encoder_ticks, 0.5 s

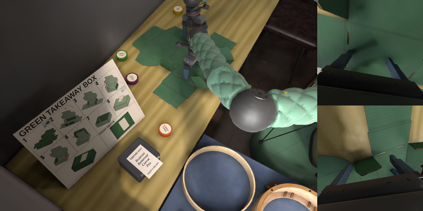R joints 89 28 -88 89 -73 89 -12, 796 -5 49, -25 18 -95, -92 26 29, 110. L joints 113 41 -122 108 101 -69 44, 745 179 15, 0 0 -100, -29 -96 0, 99. Torso joints 469. Camera 575 997 976, 21 -49 -84, -92 -39 0
3061,2364,1046,3058,1212,3064,1908,110,3329,2511,663,3281,3198,1260,2550,99,469

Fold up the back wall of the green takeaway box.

3077,2367,1057,3079,1225,3075,1930,110,3323,2502,651,3282,3179,1263,2561,100,468
